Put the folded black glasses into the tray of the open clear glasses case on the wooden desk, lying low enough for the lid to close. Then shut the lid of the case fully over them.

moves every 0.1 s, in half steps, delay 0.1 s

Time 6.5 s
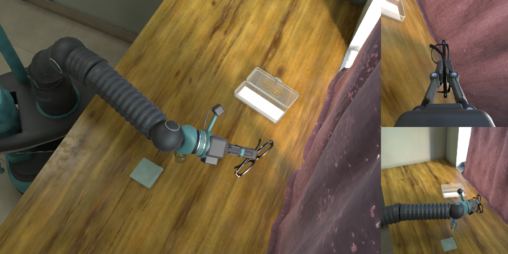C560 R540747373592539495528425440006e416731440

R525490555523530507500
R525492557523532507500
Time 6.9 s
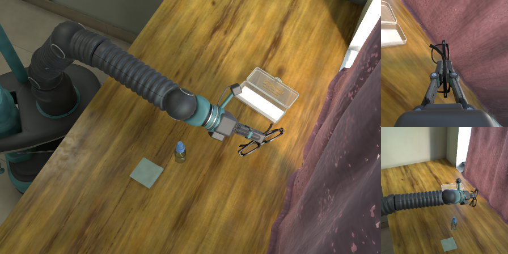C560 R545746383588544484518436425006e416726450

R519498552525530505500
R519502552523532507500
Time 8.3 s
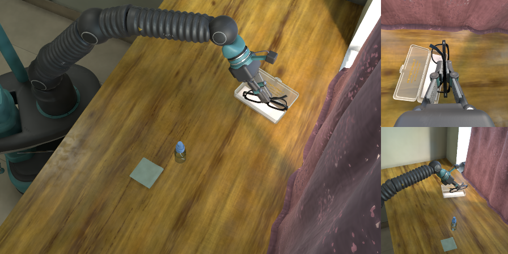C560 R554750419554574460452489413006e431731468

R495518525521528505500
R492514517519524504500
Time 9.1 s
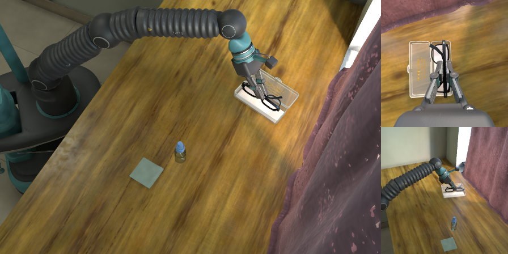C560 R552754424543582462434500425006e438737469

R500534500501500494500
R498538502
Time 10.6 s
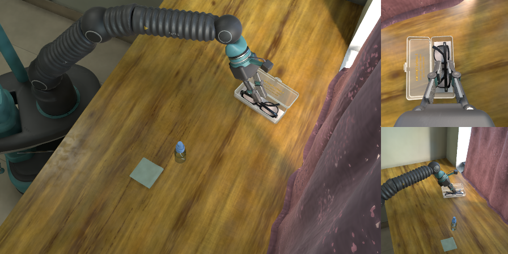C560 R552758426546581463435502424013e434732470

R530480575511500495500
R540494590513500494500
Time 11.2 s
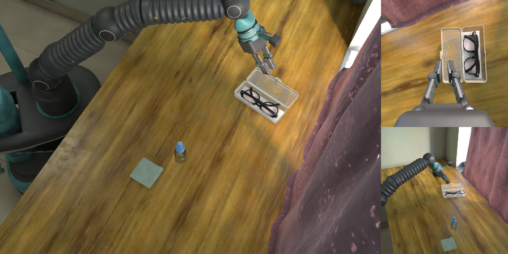C560 R560754448550582472435514425013e440737476

hold
R500500500
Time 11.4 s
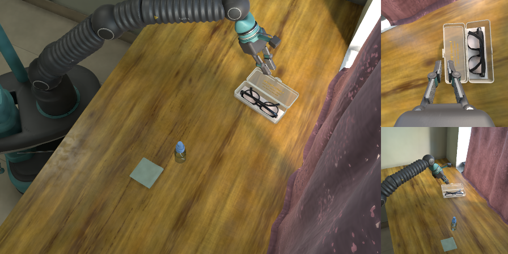C560 R561757449550582472435515426013e440736477

hold
hold
R500510500
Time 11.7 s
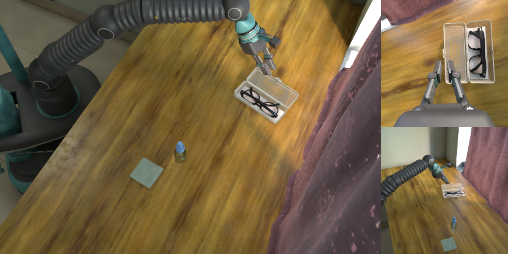C560 R561757449550582472435515426013e440736477

R500520502
R501524504
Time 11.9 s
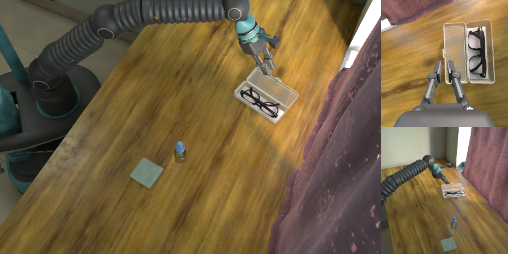C560 R561758449550582472435515426013e439736477

R499522504
R500514502
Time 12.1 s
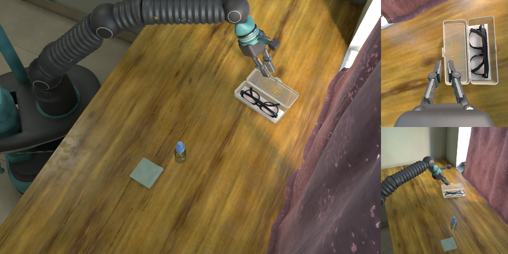C560 R561760449550582472435515426013e438735477

hold
R500500500
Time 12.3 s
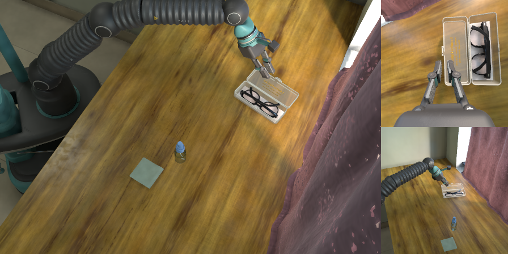C560 R561762449550582472435515425013e438735477

R500500500502500500487
hold
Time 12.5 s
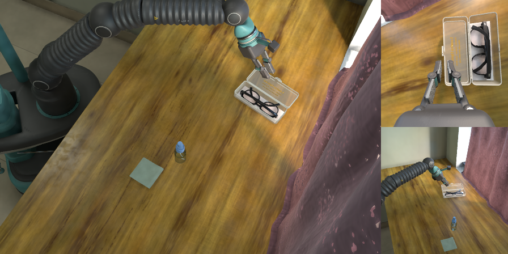C560 R561762450550582472435515426013e438735477

hold
hold
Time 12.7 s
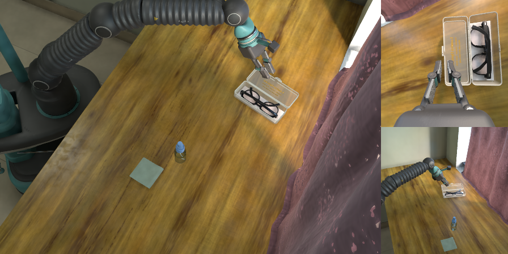C560 R561762449550582473435515426013e438735477

hold
hold
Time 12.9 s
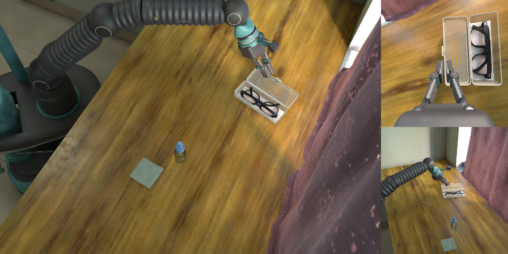C560 R561762449550582473435515426002e438735477

hold
hold
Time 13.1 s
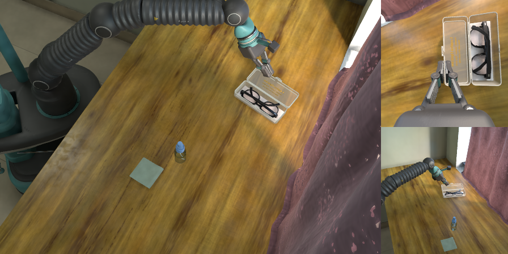C560 R561762449550582473435515426002e438735477

R498496498504500498500
R498492496511500491500
R495486495520500483500
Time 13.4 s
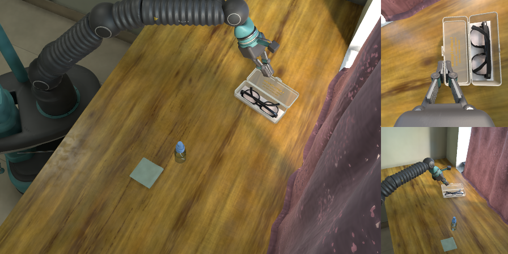C560 R561762449551582473435516426002e438734477

R493482495526500479500
R493480493527500476500
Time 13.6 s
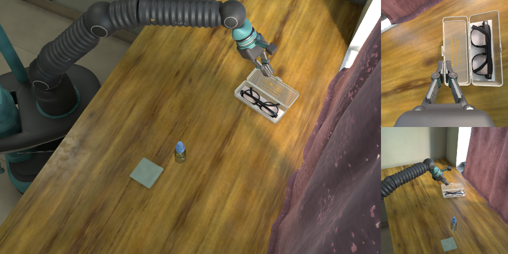C560 R561761449555580479436525427002e435732476

R493482491529500474500
R491482489529498474500
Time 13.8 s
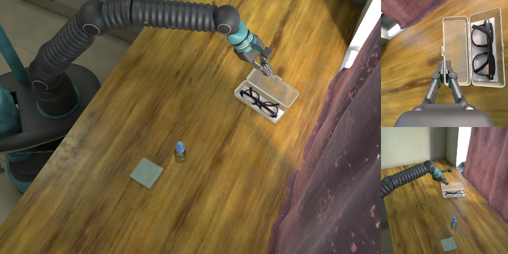C560 R560759448562577486439537430002e430729474

R491482489529498474500
R491484491529500474500
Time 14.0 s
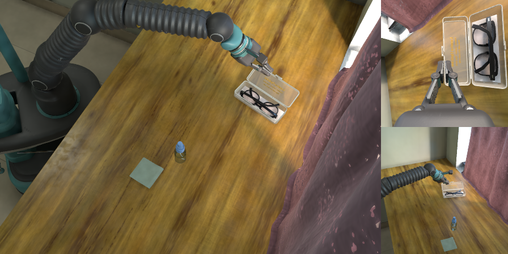C560 R559757447569572495443550435002e425726473

R491486489529500474500
R488486487529500474500
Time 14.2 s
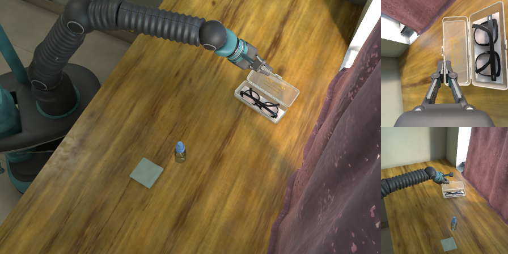C560 R558756446574567500447559439002e421723471

R488488487531500474500
R486490488531500474500
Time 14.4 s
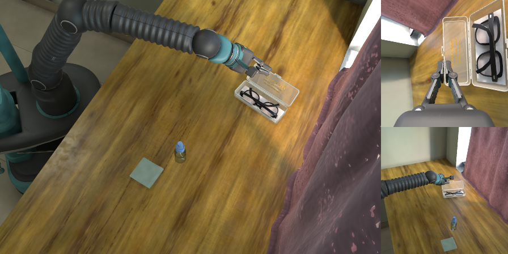C560 R557754445581557508455572448002e418722470

R488492485529500476500
R488492487529500476500
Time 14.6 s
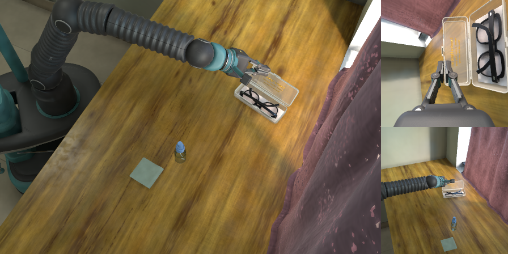C560 R556753443586548514462581456002e415720469

R488494487529500474500
R488494487525500477500
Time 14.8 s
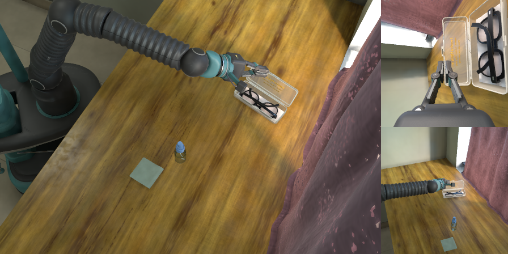C560 R554752442590539519469588465002e413720468

R491494489520500483500
R495496495513500488524
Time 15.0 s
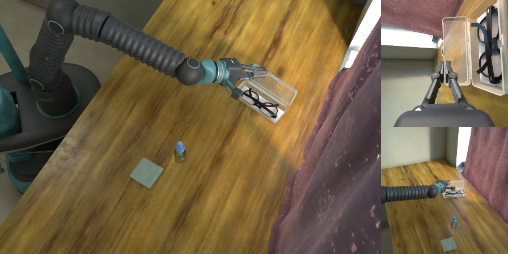C560 R553752440593529522477594474002e412719467

R498498496
hold
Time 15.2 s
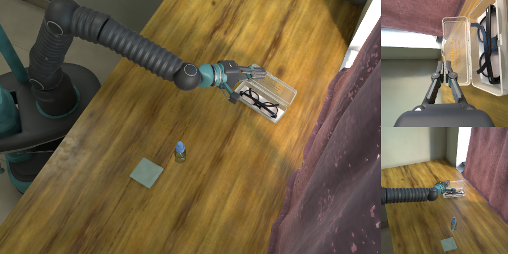C560 R552751440594524523481596479002e412719466

hold
hold
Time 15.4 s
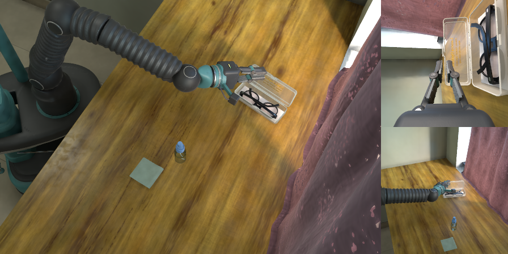C560 R552751439595523523482596479016e411719466

hold
R500500502497500504500
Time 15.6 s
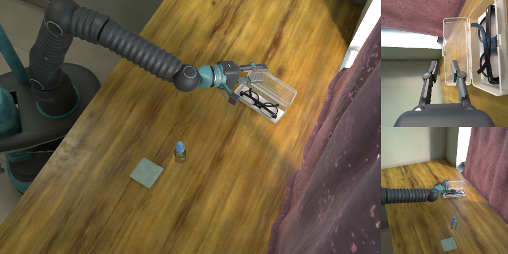C560 R552751440595523523482596479030e411719466

R502500504489500511500
R502498504480500517500
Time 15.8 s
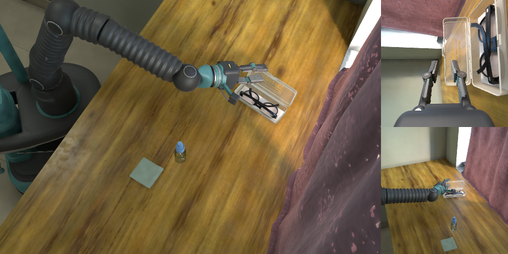C560 R552751440594524523481596478030e411719466

R502498504474500521500
R502498504471500526500
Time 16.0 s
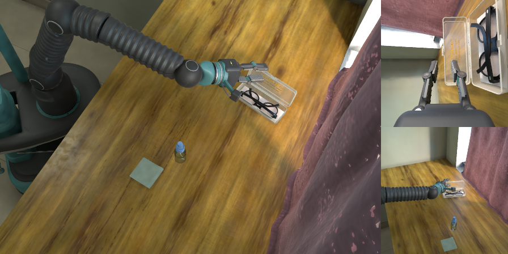C560 R553751440593531521475593472030e412719467

R505498505471500526500
R504498503471500526500
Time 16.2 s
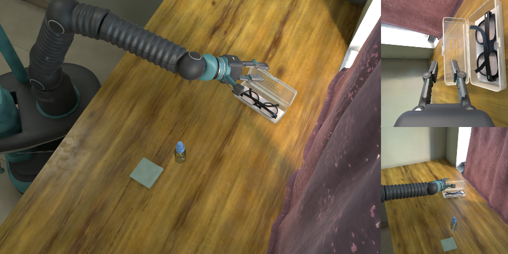C560 R553751441589541518467587463030e412719468

R502500504469500526500
R502500504469500526500
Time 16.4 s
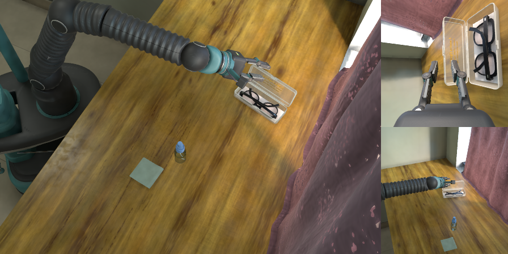C560 R554751441585551513460579454030e414720468

R502500504469500526500
R504500501469500526500
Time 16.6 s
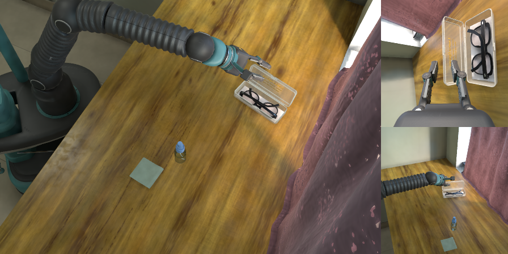C560 R554751442580560507453570446030e416721469

R504500501469500526500
R502500502471502526500
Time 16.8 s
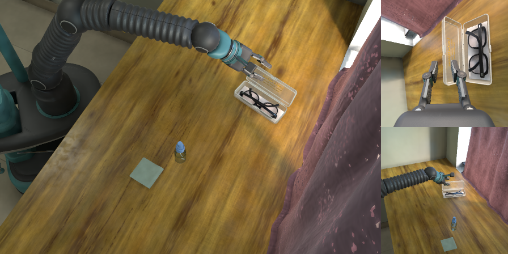C560 R554751442574567500447558438030e420723470

R502500504471502526500
R502502502469500526500
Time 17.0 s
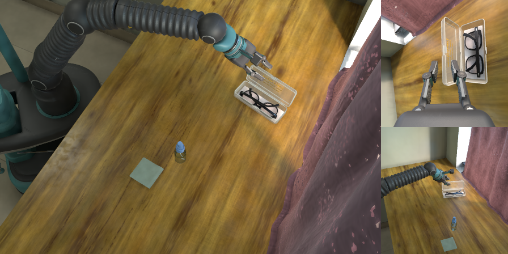C560 R554751442567573492442546433030e423725471

R502502504469500528500
R502502504471500526500
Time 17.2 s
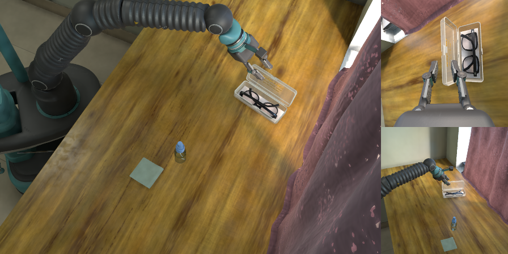C560 R555751442560578484438533429030e428728472

R504502503471500526500
R502500502475500523500
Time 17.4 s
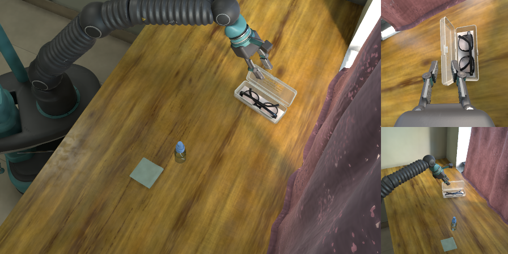C560 R555751443553582476436519426030e434732474

R502502502480500519500
R500500502487500510500
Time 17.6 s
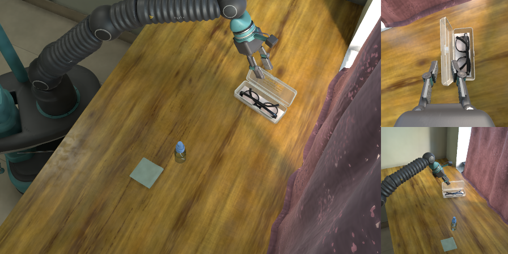C560 R555751443545583468435506425030e439736475

R500502500493500505500
hold
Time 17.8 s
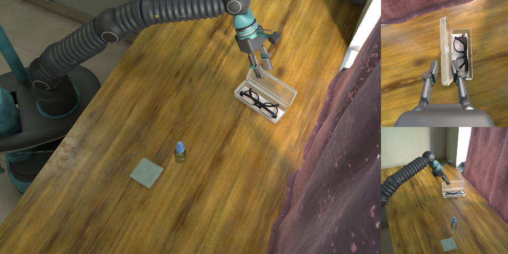C560 R555751443542583463435500424030e442739476

hold
R500498500500500500481
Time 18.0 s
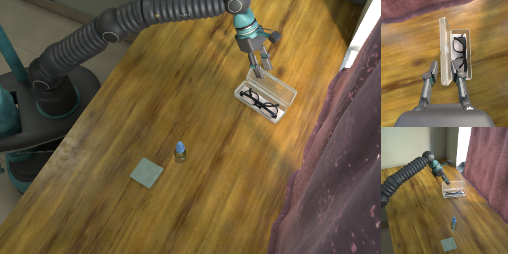C560 R555751443541583462435498424030e443740476

hold
hold
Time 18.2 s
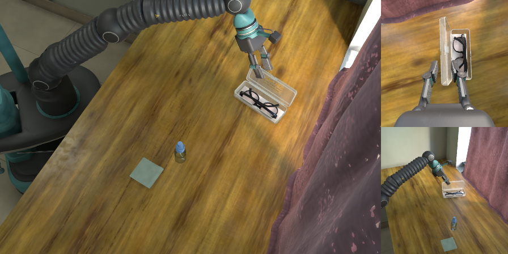C560 R555751443541583462435498424030e443740476

hold
hold
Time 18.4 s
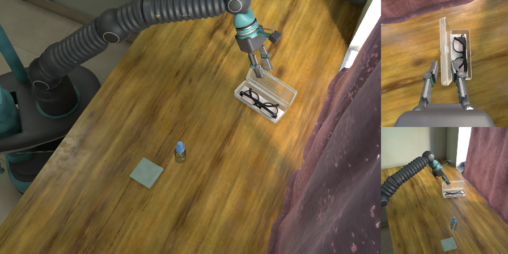C560 R555751443541583462435498424025e443740476

hold
hold
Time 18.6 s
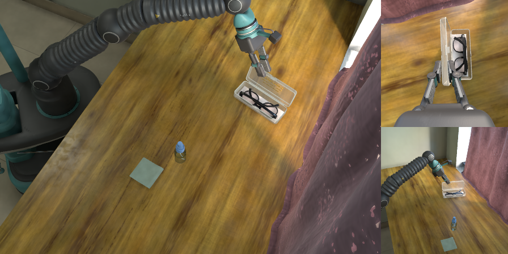C560 R555751443541583462435498424014e443740476

R500500500500500500496
R500500500500500500505
hold
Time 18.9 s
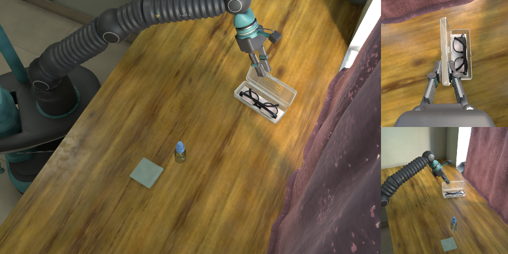C560 R555751443541583462435498424014e443740476

hold
R496498497509500493500
R491496491518500486500
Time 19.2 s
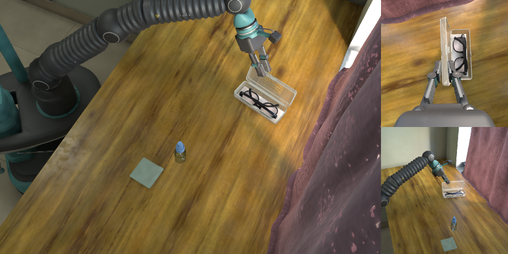C560 R555751443541583463435499424014e443740476

R486494486526500479500
R486494484527500474500
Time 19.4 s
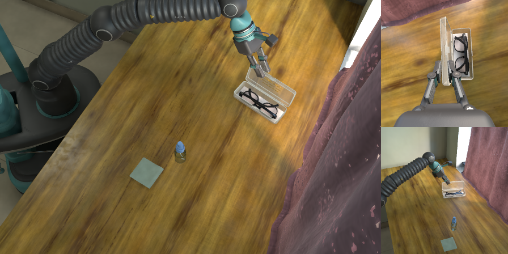C560 R554751442547583469435509425014e439736475

R484494482529500472500
R484494482531500472500
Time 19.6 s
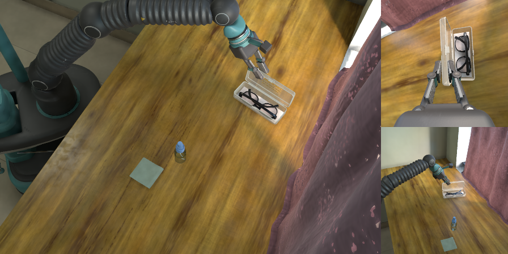C560 R553750440554581477436522426014e432730473

R484498482531500474500
R484500482531500474500
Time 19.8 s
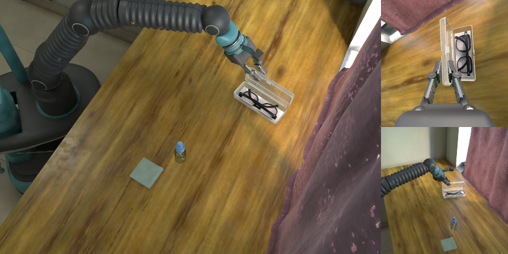C560 R551750438562577486439537430014e425726471

R486502482531500474500
R486504484529500476500
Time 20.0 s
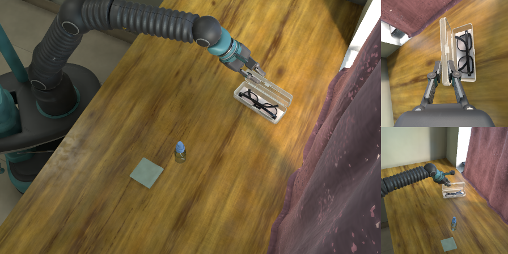C560 R550750436569572494443550435014e420723470

R488504485524500481500
R489502489516500486516
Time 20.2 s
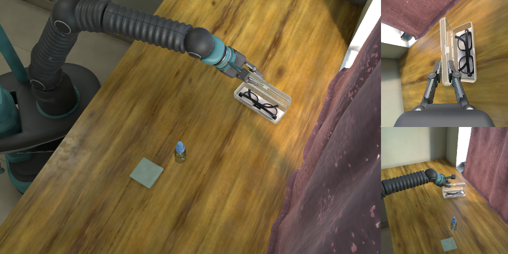C560 R548750435575566502448561440014e415721469

R495502495509500493500
hold
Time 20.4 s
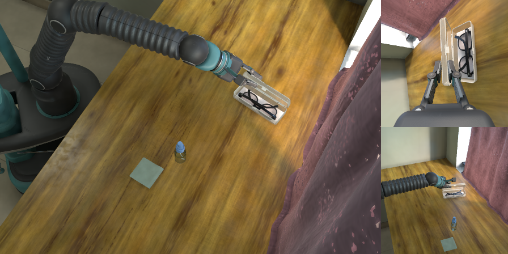C560 R547751434578563504450566443014e413720468

hold
hold
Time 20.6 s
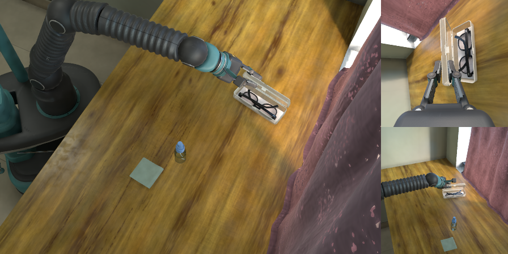C560 R547751434578562505451567444015e413719468

hold
R498500500498500500500
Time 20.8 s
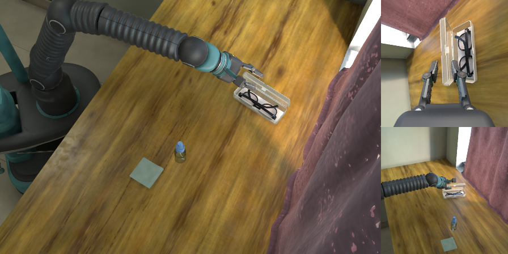C560 R547751434578562505451567444030e413719468

R493506495493500507500
R488510487486500514500
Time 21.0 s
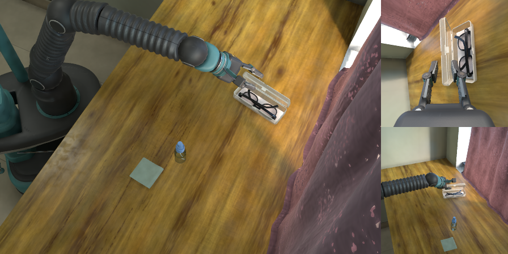C560 R547751434578562505451567444030e413719468

R483516480476500519500
R479518476473500524500
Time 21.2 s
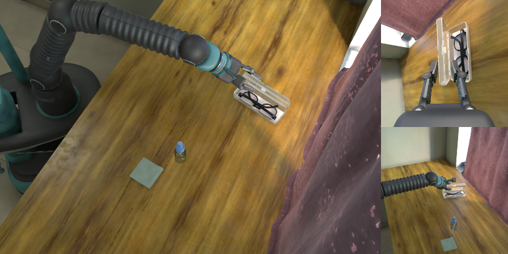C560 R546752432574567501447559439030e413720468

R479520478471500526500
R483522480471500526500
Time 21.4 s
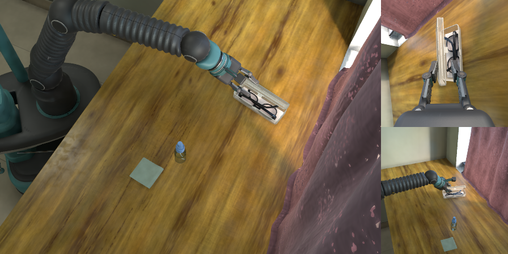C560 R543754429568573494442548434030e414720468

R488522485476500521500
R491520489482500516500
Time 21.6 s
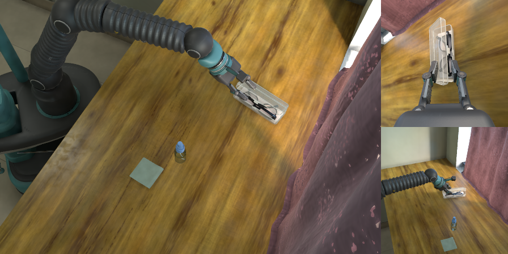C560 R542757427562578486439536429030e415720469

R493518493487500512500
R495520495491500507500
